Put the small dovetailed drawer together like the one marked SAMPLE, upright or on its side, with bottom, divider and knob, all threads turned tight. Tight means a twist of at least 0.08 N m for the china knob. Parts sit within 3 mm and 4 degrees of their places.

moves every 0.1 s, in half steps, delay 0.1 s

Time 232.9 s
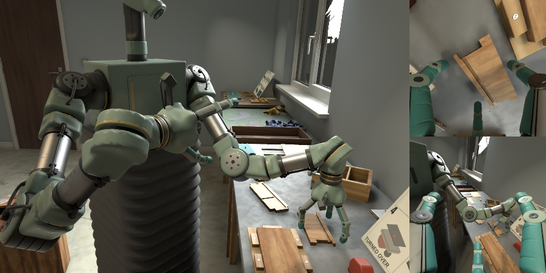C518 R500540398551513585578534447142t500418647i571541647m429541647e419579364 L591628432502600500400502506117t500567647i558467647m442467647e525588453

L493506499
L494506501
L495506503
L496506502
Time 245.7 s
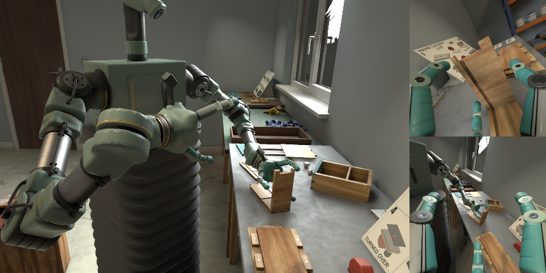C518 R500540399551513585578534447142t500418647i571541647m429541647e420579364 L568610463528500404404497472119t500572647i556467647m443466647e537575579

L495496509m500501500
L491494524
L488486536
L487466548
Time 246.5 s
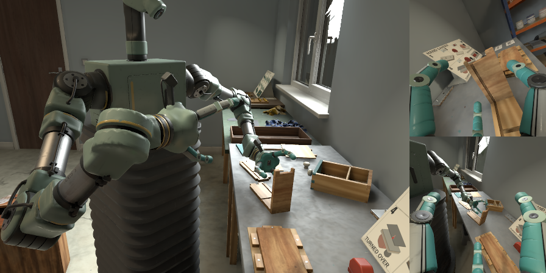C518 R500540399551513585578534447142t500418647i571541647m429541647e420579364 L567599472528499404404497472117t500567647i558467647m442467647e540558586

L527362463490500483500
L534374440492502477500
L535388422493504475500e561476452
L529404419495506476500e570472441
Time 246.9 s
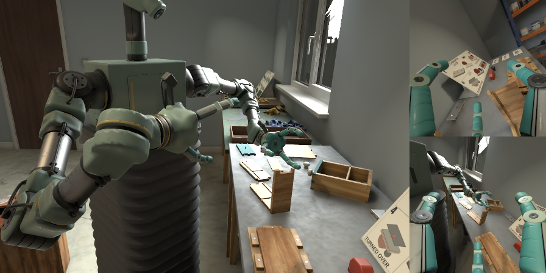C518 R500540399551513585578534447142t500418647i571541647m429541647e420579364 L572578466527492404404506472117t500567647i558467647m442467647e546551583

L520420425498508477500
L512430431501508478500
L504430432501512478500
L492420425502516475500
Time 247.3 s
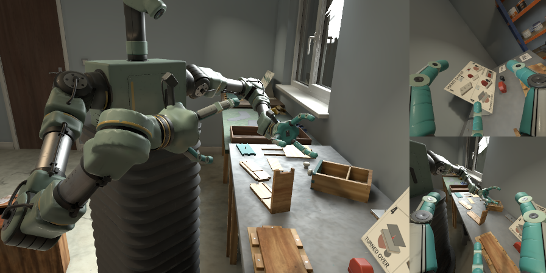C518 R500540398551513585578534447142t500418647i571541647m429541647e420579364 L576565453522487403405518476117t500567647i558467647m442467647e554551576

L485412419504520472500
L476414423505522469500
L467422434505522469500e541504441
L462428442506522471500e544480442
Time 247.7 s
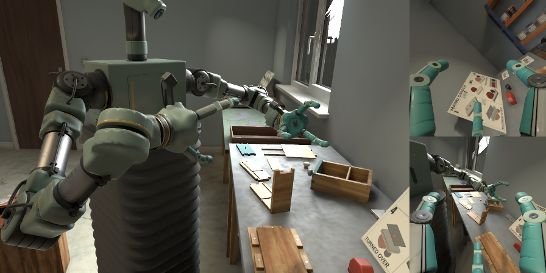C518 R500540399551513585578534447142t500418647i571541647m429541647e419579364 L574554442511487401406531485117t500567647i558467647m442467647e557557569

L455430446507522468500e547462445
L445426448511526462500e544468438
L436424448513530457500e542482432
L420424451517536446500
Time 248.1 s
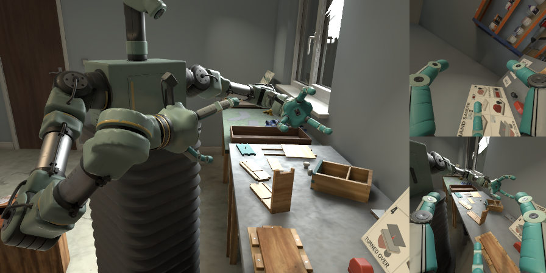C518 R500540399551513585578534447142t500418647i571541647m429541647e419579364 L568543432496491400412548499117t500567647i558467647m442467647e564552561

L406426453522542433500
L399436467526546422500
L401450482531546415500
L414470500534544412500
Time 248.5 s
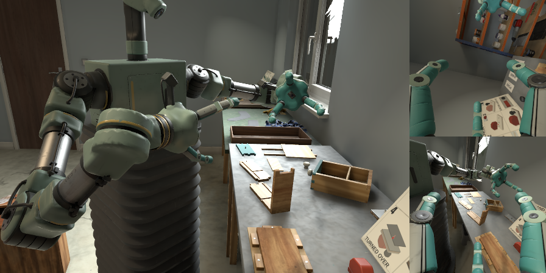C518 R500540398551513585578534447142t500418647i571541647m429541647e419579364 L551531424471511405441576527117t500567647i558467647m442467647e573548543

L428486516536542411500
L448502531536542411500
L466512540537540413500
L486520551539538414500
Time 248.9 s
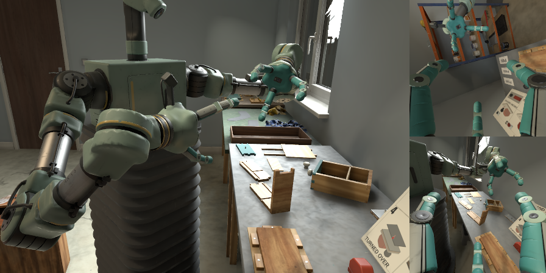C518 R500540398551513585578534447142t500418647i571541647m429541647e419579364 L540530425464542417486586549117t500567647i558467647m442467647e577540534

L503524560542536415500
L523524569545534416500e499412474
L537524575546534417500e494416483
L551520582549534420500
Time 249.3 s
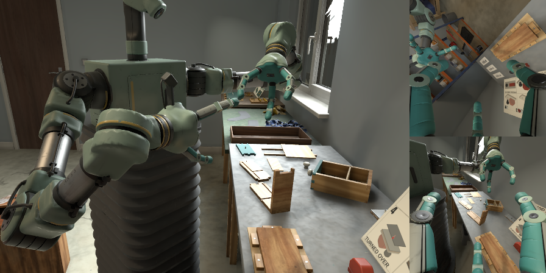C518 R500540398551513585578534447142t500418647i571541647m429541647e419579364 L540535435477574437536567565117t500567647i558467647m442467647e578526528

L563518588553534423500
L568520590551530430500
L566528586551528439500
L551554573543522456500
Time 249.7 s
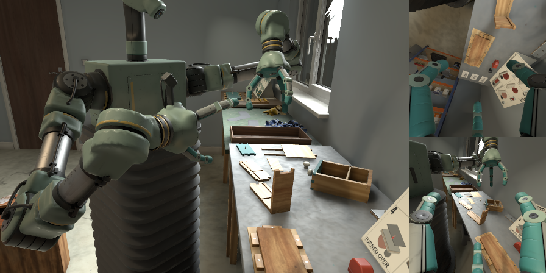C518 R500540398551513585578534447142t500418647i571541647m429541647e419579364 L550540449504593463569524568117t500567647i558467647m442467647e577514528

L530584555533518472500
L508612536521510488500
L493626523513506499500
L487612515506504504500
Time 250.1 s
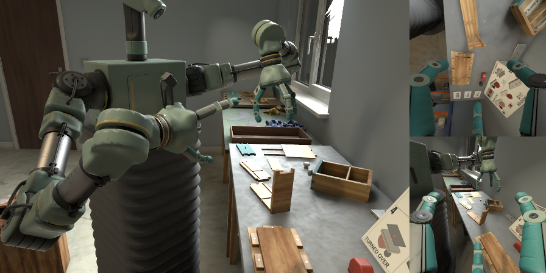C518 R500540398551513585578534447142t500418647i571541647m429541647e419579364 L557552460520596481579495562117t500567647i558467647m442467647e576515530

L486586509503502505500
L490550507
L493524503501500502500
hold
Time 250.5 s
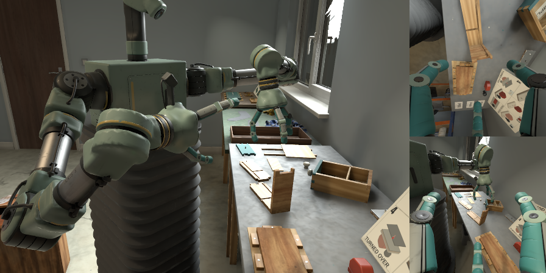C518 R500540398551513585578534447142t500418647i571541647m429541647e419579364 L556568462518597484580495560117t500567647i558467647m442467647e578525532

hold
hold
hold
B499501499
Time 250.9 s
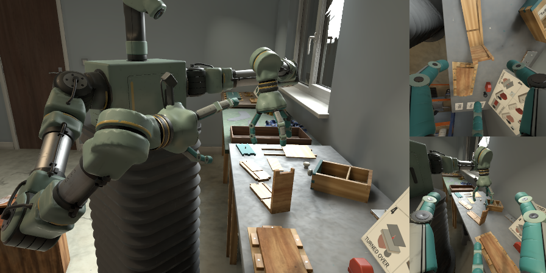C518 R500540398551513585578534447142t500418647i571541647m429541647e419579364 L555569462518597484580495560117t500567647i558467647m442467647e578526532

B495503498
B490507496
B485510494
B481513491
